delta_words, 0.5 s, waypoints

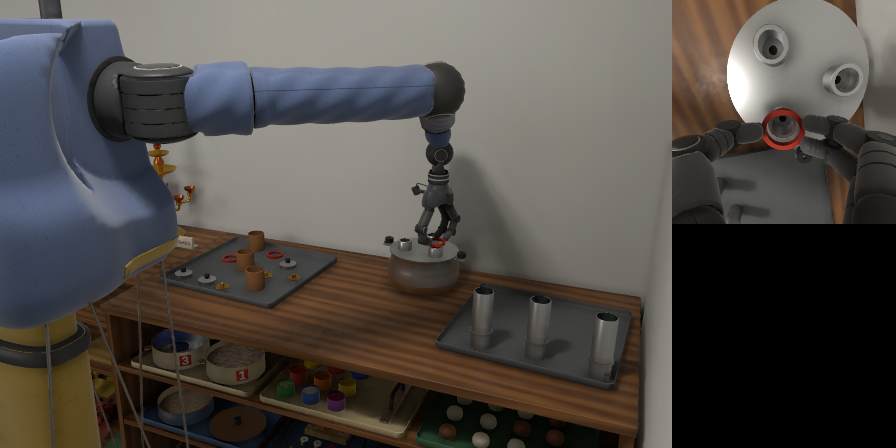R 288 665 1787, 0 100 0, 70 -1 72, 44, tips 0 -36 159, 15 30 160, -15 31 161. Base. Camera 823, 0 32 95, 100 1 0

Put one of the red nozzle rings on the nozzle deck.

R left 1 down 16 close 15t500505498i500497499m500495499 B500500500
